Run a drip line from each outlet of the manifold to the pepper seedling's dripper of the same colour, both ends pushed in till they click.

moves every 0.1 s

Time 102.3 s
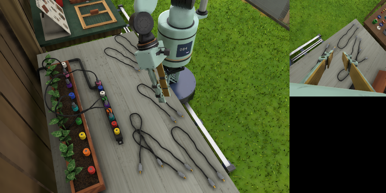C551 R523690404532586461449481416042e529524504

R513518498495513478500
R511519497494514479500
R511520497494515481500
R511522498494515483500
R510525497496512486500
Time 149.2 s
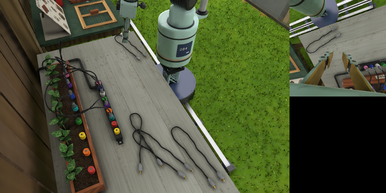C551 R475683510487599506493505400042e536505554

R512514509494514480500
R511515508493515479500
R509514508491515480500
R507514507490516480500
R506514507489517481500
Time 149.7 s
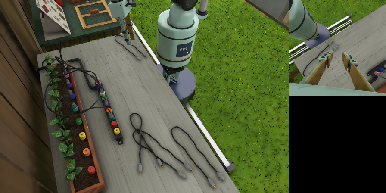C551 R481691514523597489466498406042e516509555

R505514506488517483500
R505513507488517484500
R504513507487517484500
R504515506487518484500
R504517506488519485500
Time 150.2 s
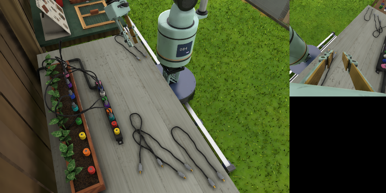C551 R484699518542580456435492424042e488520564

R505519505490518486500
R505522504493513488500
R505523502497507490500
R504518500500502494500
R502511499501500497500
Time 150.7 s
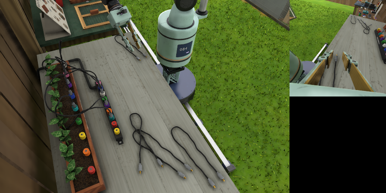C551 R486710519546564438420499440042e461538573

hold
hold
hold
hold
R504512496500498500493
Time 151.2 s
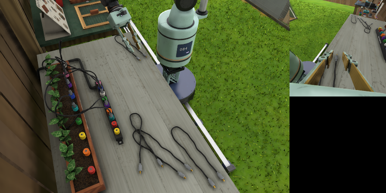C551 R486711519546564439420500440042e460539572

R507523491
R506526491500498500500
R505521496
R502516498
R501510499
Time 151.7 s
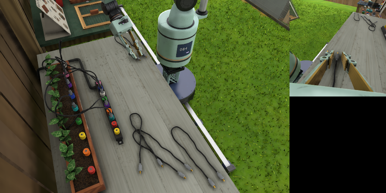C551 R489722516549564440422500437035e449550566

R500505499
hold
hold
R500500500500500501465
hold
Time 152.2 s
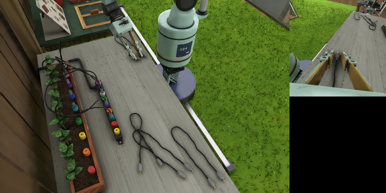C551 R489724515548564440422500437035e448551566

hold
hold
hold
hold
hold
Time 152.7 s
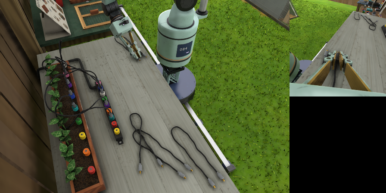C551 R489724515548564440422499437013e448551566

hold
R499490497500499503500
R497479492500497506500
R494474484501492510500
R489475477503487511500
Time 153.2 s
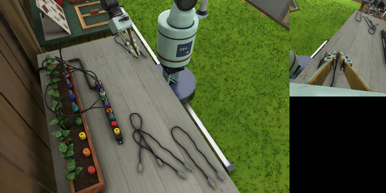C551 R487715511545570445428492431012e460540562

R489479474505483511500
R489484474507482512500
R490486475508484513500
R491486475508485513500
R491488474508485513500
